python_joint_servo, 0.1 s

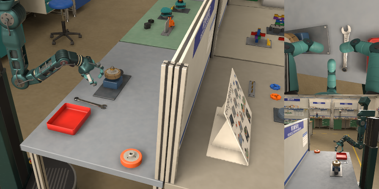R joints 2 -9 136 30 -69 148, 440 66 159, 41 16 -90, -75 -51 -43, 36, tips 0 -26 137, 23 13 136, -23 13 136. Torso joints 762. Base. Camera 677 -1416 1059, 1 83 -55, 100 0 2
arm.servo_j([0.031, -0.151, 2.379, 0.532, -1.196, 2.583])
arm.gripper.move(0.036)
arm.move_thumb(0.000, -0.026, 0.137)
arm.move_index(0.023, 0.013, 0.136)
arm.move_middle(-0.023, 0.013, 0.136)
torso.move(0.762)
base.move(0.000, 0.000, 0.000)

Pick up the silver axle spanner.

arm.servo_j([-0.001, -0.119, 2.327, 0.489, -1.340, 2.653])
arm.move_thumb(0.000, -0.026, 0.136)
arm.move_index(0.022, 0.013, 0.136)
arm.move_middle(-0.022, 0.013, 0.136)
